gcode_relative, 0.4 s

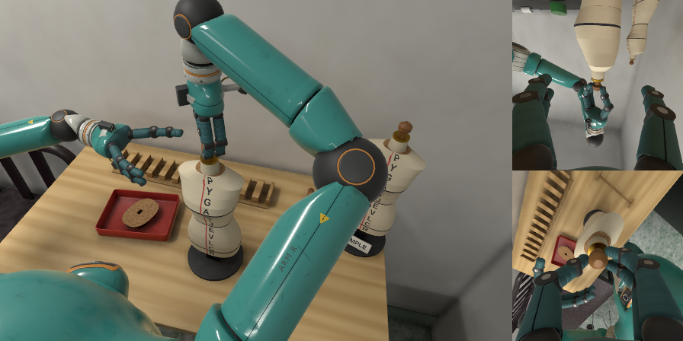R 405 -89 400, 1 0 -100, -75 -66 -1, 21, tips 0 -20 146, 12 18 147, -12 18 148. L 409 29 337, -5 -100 0, 100 -5 1, 126, tips 0 75 146, 12 -74 147, -12 -74 146. Base. Camera -56 -313 834, 69 19 -70, 31 -95 5

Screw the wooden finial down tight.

T1 G91 G1 X0.9 Y-0.8 Z0.3 A0.4 B0.1 C-41.7 S2.8
T1 M100 (thumb) 0.0 21.0 -10.9
T1 M100 (index) 0.0 -15.4 -6.5
T1 M100 (middle) 0.0 -17.1 -7.4
T2 G91 G1 X0.0 Y0.0 Z0.0 A0.0 B0.0 C0.0 S125.8
